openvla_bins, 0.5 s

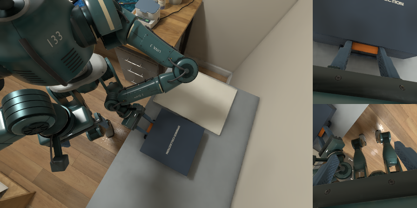R -211 90 433, -1 37 93, -88 43 -18, 110. L -38 109 682, 64 56 53, -45 83 -34, 50. Base. Camera 731, 1 -37 -93

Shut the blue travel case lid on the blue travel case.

128 128 128 128 128 128 255 128 128 128 128 128 128 201 128 128 128
